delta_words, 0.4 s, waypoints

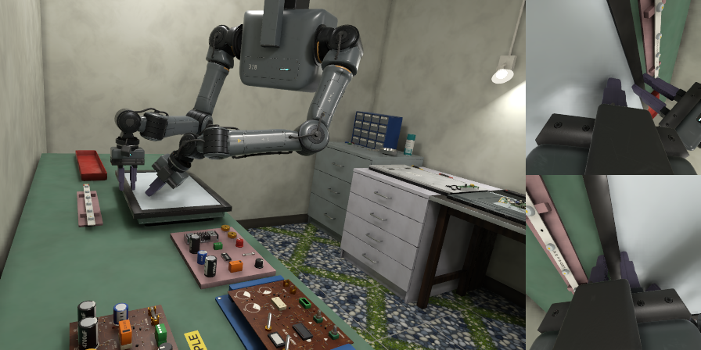R -400 348 1068, 0 100 0, 88 0 47, 24. L -311 345 1029, -63 77 13, -75 -64 15, 0. Base. Camera 414, 3 24 97, 99 -11 0

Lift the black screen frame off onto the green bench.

R right 1 up 5 near 1 tipaway 0 close 24 L down 5 open 1 B500500500
